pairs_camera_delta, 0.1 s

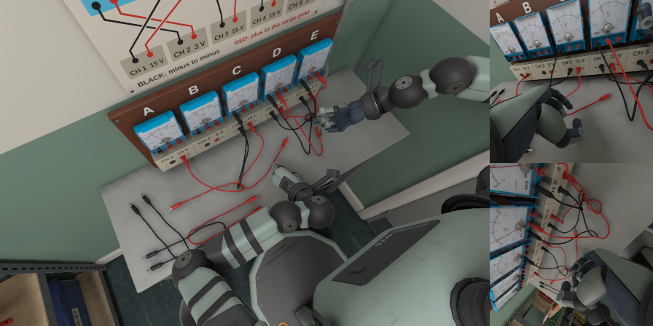R 171 -110 632, -99 12 2, 5 32 95, 11, tips 14 23 90, 14 57 91, 5 36 62, -8 34 55. L 127 23 732, 28 -17 94, 88 44 -18, 12, tips 14 -22 90, 15 -56 92, 5 -37 62, -8 -33 55. Base. Camera 762, -1 -38 -93

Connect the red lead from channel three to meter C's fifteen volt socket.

R: position x=+0 y=+0 z=+0 grip=-1 thumb thumb_x=-1 thumb_y=+0 thumb_z=+0 index index_x=+0 index_y=-1 index_z=+0 middle middle_x=+0 middle_y=+0 middle_z=+0 ring ring_x=+0 ring_y=+0 ring_z=+0 | L: position x=+0 y=+0 z=+0 grip=-1 thumb thumb_x=+0 thumb_y=+0 thumb_z=+0 index index_x=+0 index_y=-1 index_z=+0 middle middle_x=+0 middle_y=+0 middle_z=+0 ring ring_x=+0 ring_y=+0 ring_z=+0 | base forward=+1 left=-1 turn_left=-0.6
